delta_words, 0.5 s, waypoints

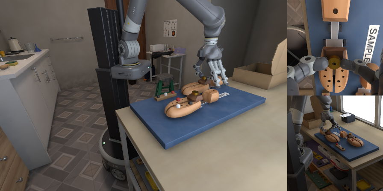R 320 250 699, 0 100 0, 43 0 -90, 21, tips 0 -25 158, 30 105 172, 0 19 160, -30 105 172. Base. Camera 343, -2 43 90, 100 5 0

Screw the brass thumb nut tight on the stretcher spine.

R left 2 away 1 cw 59 close 15t500504498i500503498m500493498r500494504 B500500500
